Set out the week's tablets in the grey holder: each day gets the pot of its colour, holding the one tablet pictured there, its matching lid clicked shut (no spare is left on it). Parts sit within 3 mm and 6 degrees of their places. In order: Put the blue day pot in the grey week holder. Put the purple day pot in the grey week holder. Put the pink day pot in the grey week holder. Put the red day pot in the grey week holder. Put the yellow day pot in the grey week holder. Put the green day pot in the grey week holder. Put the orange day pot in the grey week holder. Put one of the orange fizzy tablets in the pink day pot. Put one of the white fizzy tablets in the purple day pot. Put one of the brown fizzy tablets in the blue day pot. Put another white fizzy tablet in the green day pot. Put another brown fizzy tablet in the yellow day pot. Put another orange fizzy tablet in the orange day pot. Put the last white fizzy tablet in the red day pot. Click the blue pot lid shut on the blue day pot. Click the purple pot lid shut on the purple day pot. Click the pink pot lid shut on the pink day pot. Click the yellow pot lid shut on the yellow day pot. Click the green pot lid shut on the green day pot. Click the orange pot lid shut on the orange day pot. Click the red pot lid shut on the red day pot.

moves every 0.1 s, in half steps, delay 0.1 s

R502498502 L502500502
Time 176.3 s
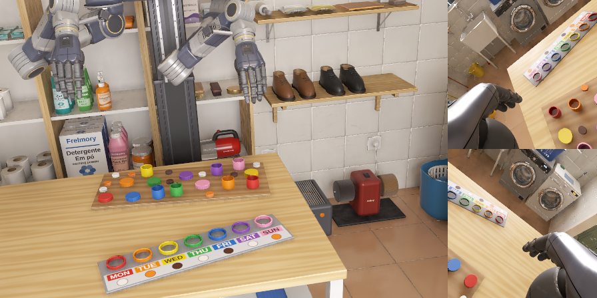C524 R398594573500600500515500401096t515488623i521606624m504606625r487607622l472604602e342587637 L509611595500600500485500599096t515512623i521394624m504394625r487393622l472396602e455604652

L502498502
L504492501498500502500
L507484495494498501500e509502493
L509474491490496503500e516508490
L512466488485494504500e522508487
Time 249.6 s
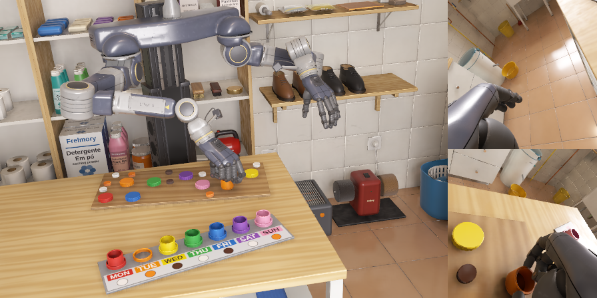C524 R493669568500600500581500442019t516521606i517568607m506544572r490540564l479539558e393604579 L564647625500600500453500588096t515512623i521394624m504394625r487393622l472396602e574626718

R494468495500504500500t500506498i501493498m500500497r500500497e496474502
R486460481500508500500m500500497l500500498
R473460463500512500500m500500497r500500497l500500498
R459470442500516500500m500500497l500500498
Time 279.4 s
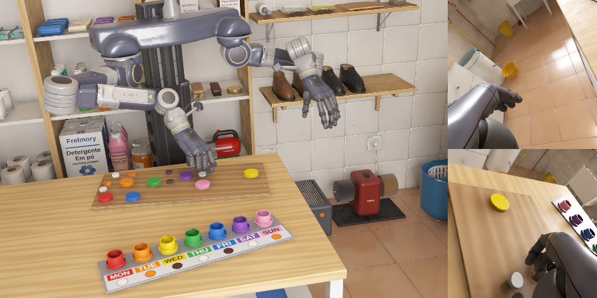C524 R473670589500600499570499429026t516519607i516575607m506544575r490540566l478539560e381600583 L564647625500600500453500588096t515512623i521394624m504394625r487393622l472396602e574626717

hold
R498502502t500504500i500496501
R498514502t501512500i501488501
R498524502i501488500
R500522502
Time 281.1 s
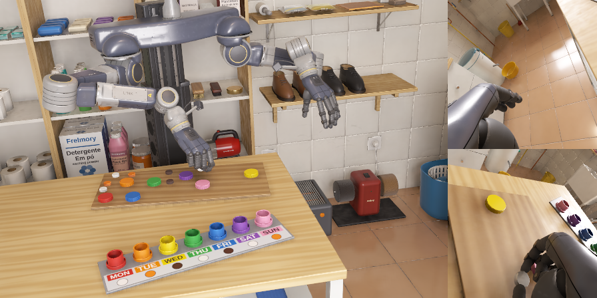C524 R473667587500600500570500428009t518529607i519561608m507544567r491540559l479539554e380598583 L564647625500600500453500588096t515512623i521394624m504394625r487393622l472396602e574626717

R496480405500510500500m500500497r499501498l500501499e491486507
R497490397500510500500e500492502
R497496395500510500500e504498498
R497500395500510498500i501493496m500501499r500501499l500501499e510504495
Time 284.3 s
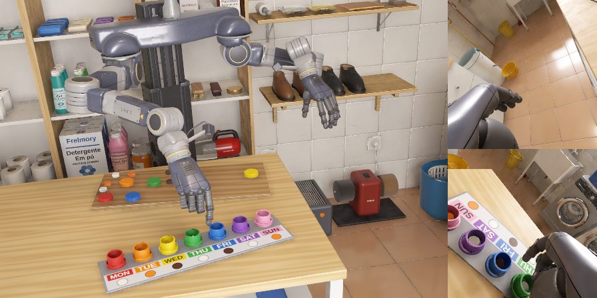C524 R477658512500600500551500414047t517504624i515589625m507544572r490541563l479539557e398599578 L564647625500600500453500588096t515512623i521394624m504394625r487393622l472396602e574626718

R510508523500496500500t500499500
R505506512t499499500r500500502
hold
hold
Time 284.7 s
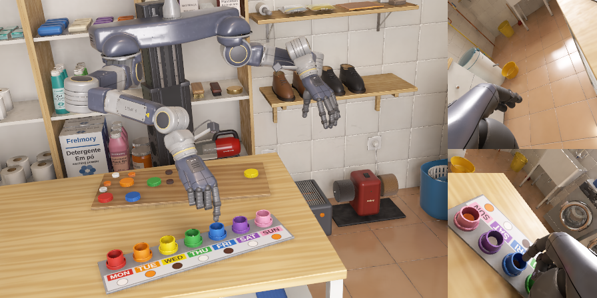C524 R480660517500600500553500415048t516504624i515590625m507543574r490541565l478539559e397599578 L564647625500600500453500588096t515512623i521394624m504394625r487393622l472396602e574626718

hold
R496518504
R493536505
R495536506
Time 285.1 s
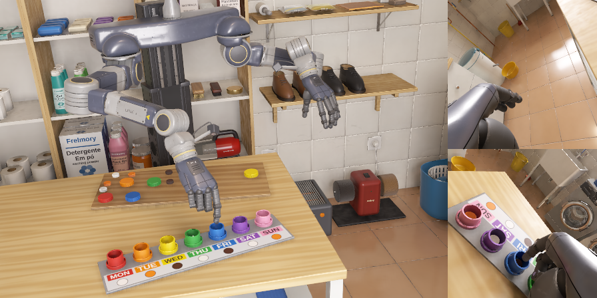C524 R480663518500600500553500415048t515503624i515590625m507543574r490541566l478539559e397600578 L564647625500600500453500588096t515512623i521394624m504394625r487393622l472396602e574626718

R498524504
R502512500e508502499
R506500497
R504494498
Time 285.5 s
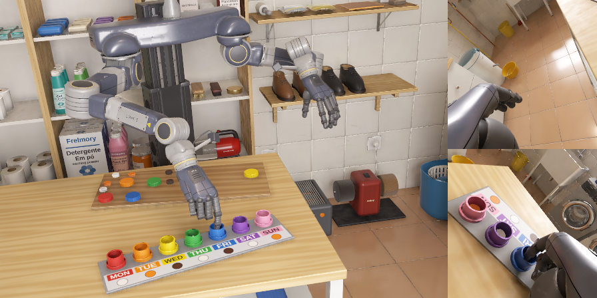C524 R480667518500600500553500415048t515503624i515590625m507543574r490541566l478539559e397603578 L564647625500600500453500588096t515512623i521394624m504394625r487393622l472396602e574626718

R500484500
R498466500
R498454502
R500466504
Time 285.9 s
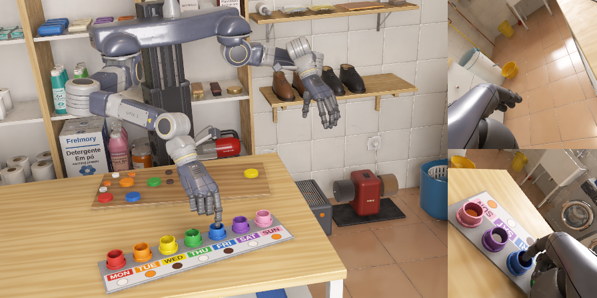C524 R481662517500600500553500415048t515503624i515590625m507543574r490541566l478539559e398601578 L564647625500600500453500588096t515512623i521394624m504394625r487393622l472396602e574626718

hold
hold
hold
hold
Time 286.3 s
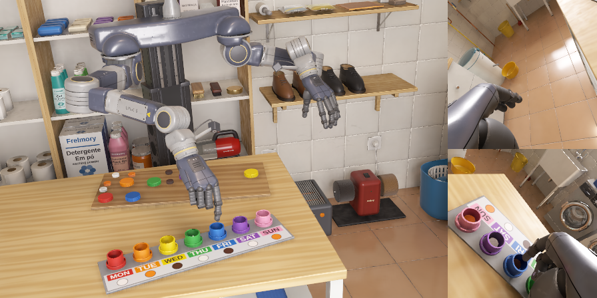C524 R481660517500600500553500415048t515503624i515590625m507543574r490541566l478539559e397600578 L564647625500600500453500588096t515512623i521394624m504394625r487393622l472396602e574626718

hold
R488498517t500503496i500493490
R481498536t501510489i501488482e475486506
R471502556t501511483i501490484e457484512
R464504571t501510486i501498492e450484516
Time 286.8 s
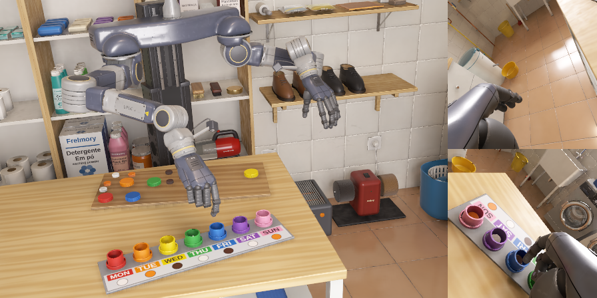C524 R479660521500600500553500415038t515508620i515581616m507543574r490541566l478539559e394598579 L564647625500600500453500588096t515512623i521394624m504394625r487393622l472396602e574626718

R457508580t499503493i500498499e442486521
R456510586t500503498i500498500e440486525
R454510590t500501499i501496499r500500499e441490527
R454512592502498500500i500499499e449492528
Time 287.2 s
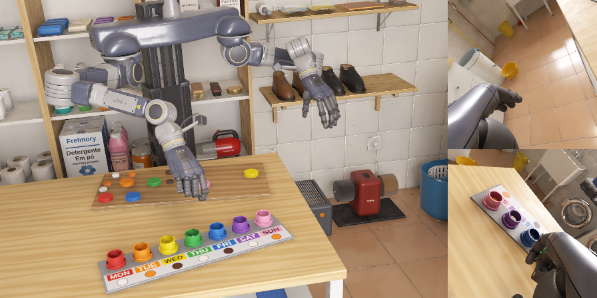C524 R470661537500600499553499415027t516517607i516576608m507543574r490541566l478539559e381594583 L564647625500600500453500588096t515512623i521394624m504394625r487393622l472396602e574626718

R454514592e449494530
R456514590i500501501e451500530
R456514590e455502530
R456514590r500500501e455504532
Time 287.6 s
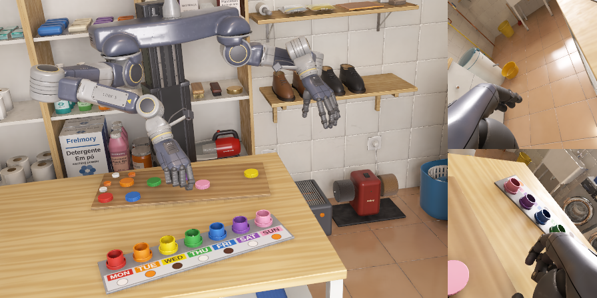C524 R460664557501600500554499416026t516518606i516575607m507543574r490541566l478539559e369593590 L564647625500600500453500588096t515512623i521394624m504394625r487393622l472396602e574626718

R458516585500498500500e457506532
R461516575
R471516558
R481514538
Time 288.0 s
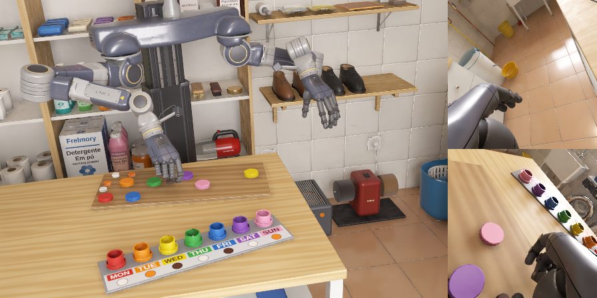C524 R451668575501600499555499416026t516518606i517576608m507543574r490541566l478539559e360595597 L564647625500600500453500588096t515512623i521394624m504394625r487393622l472396602e574626717

R490510521
hold
hold
hold
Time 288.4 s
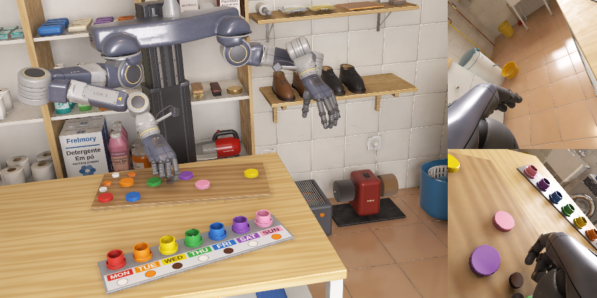C524 R449670580501600500555499416026t516518606i517576608m507543574r490541566l478539559e357598600 L564647625500600500453500588096t515512623i521394624m504394625r487393622l472396602e574626717

R500514502t501508500i501491500
R500526502t501512500i501488500
R500524502i501488500
R498512502i501495500
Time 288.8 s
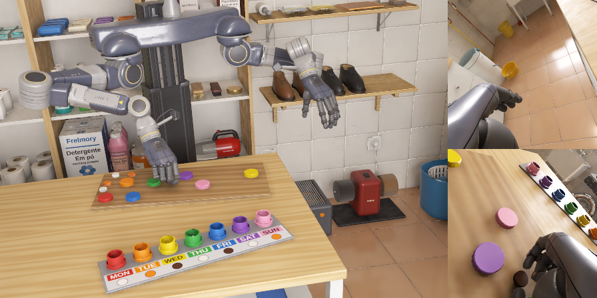C524 R449673580500600500555500416013t517527607i517566608m507543574r490541566l478539559e358600599 L564647625500600500453500588096t515512623i521394624m504394625r487393622l472396602e574626717

R498504502i500495500
Rt499494499i500498499r500500499
Rt499496499i500496498m500500498r500500498l501500498
R498502502t500500499i501495498m500500497r500500497
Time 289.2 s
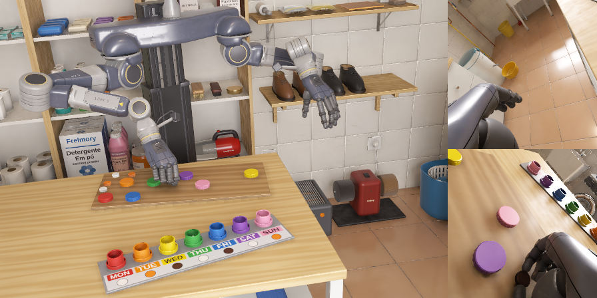C524 R449674580501600500555499416011t517526606i518562607m507543574r490541566l478539559e358602599 L564647625500600500453500588096t515512623i521394624m504394625r487393622l472396602e574626717

R498498502t501504499i501493498m500500497r500500497l501500497
R500490500t501505499m500500497r500500497e504484496
R500478498t500505499i501493498m500500497r500500497l500500498
R501466494m500500497r500500497l500500498
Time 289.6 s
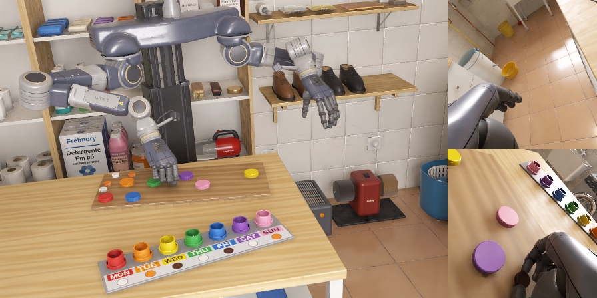C524 R449673580500600500555500416009t518528606i518561608m507543570r490540562l479540556e358601599 L564647625500600500453500588096t515512623i521394624m504394625r487393622l472396602e574626717

R500458476500502500500m500500497r500500497l500500498
R504458454500504500500m500500497r500500497l500501498
R506468428500506500500
R508480408500506500500m500500497r500501498l500501498e522480484
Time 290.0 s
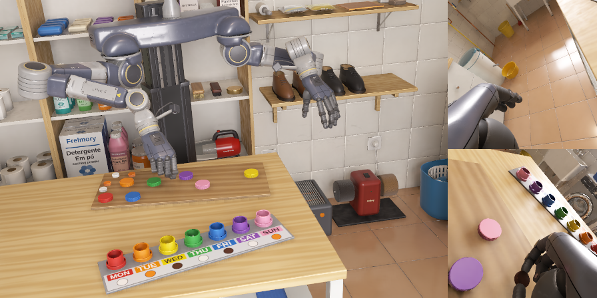C524 R450665573500600500553500415008t518529607i518561609m507543566r491540559l479540553e359593599 L564647625500600500453500588096t515512623i521394624m504394625r487393622l472396602e574626717

R509490400500506500500e526486478
R507496400500506500500e530500475
R507498400500508500500m500501499r499501499l500501499e531508473
R507498400498508500500e535510471
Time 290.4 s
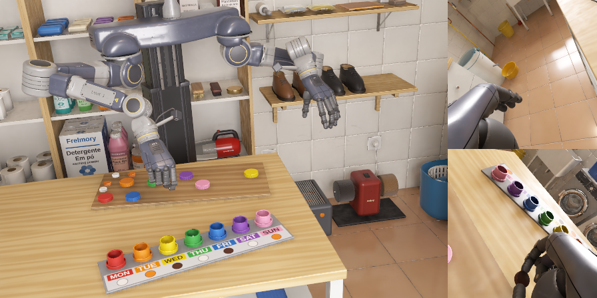C524 R452663551500600501549501413008t518529607i518561609m507543564r491541557l479541552e364591595 L564647625500600500453500588096t515512623i521394624m504394625r487393622l472396602e574626717

R509500400498506500500e541516468
R509500400498506500500t499502498m500501500r500501499e543520468
R509498400498506500500e543524470
R507498400498508500500e551524468
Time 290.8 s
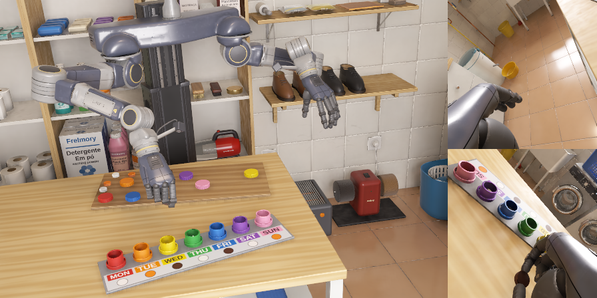C524 R454663528500600500544501410009t518529607i518561609m507545563r490542556l478542551e372594588 L564647625500600500453500588096t515512623i521394624m504394625r487393622l472396602e574626717

R507498400498508500500e557522469
R509498402498506500500e561524471
R508498412498506500500
R505500426498506500500
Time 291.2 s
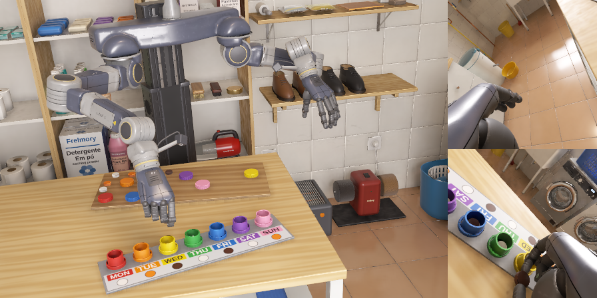C524 R456663507500600501540501408009t517529607i518561608m507545563r490542556l478542551e384599582 L564647625500600500453500588096t515512623i521394624m504394625r487393622l472396602e574626717

R503506448t499502498i502491495
R501510466498502500500
R499508484
hold
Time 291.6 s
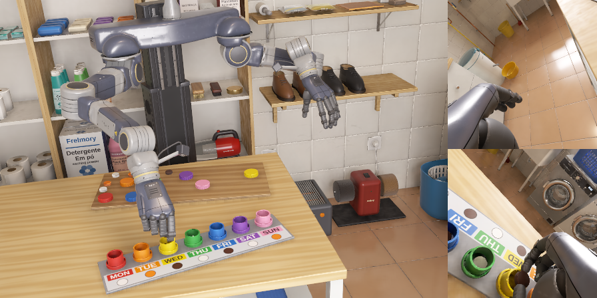C524 R457665496500600500538500407009t517529607i518561608m507545563r490542556l478542551e394604578 L564647625500600500453500588096t515512623i521394624m504394625r487393622l472396602e574626718

hold
hold
R500504504i501493497
R502510504t499501500i500498499
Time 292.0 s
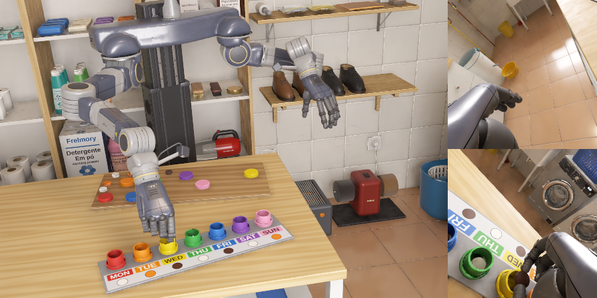C524 R457665496500600500538500407009t517529607i518561608m507545563r490542556l478542551e394604578 L564647625500600500453500588096t515512623i521394624m504394625r487393622l472396602e574626718

Rt500499500i500501500
R500498502t500497500i500502500
R500486502500502500500t500496500i500503500
R502474504500504500500t500495500i500504500
